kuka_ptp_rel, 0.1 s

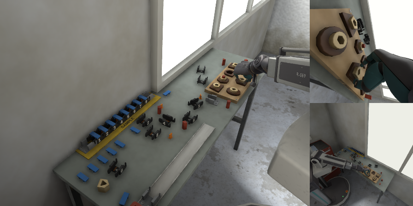R joints 33 66 58 26 -18 -82, 595 -343 44, 16 -57 -81, 97 26 0, 22, tips 14 19 122, 16 78 123, 7 34 77, -8 29 70, -17 31 61. Torso joints 689. Base. Camera -45 686 761, 64 -46 -62, -59 -81 0

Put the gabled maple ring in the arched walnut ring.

PTP_REL {A1 -0.04, A2 0.24, A3 -1.3, A4 -0.38, A5 -0.20, A6 0.41}
GRIP(23.6)
SET_ring({ring_x 0.6, ring_y 0.3, ring_z 1.0})
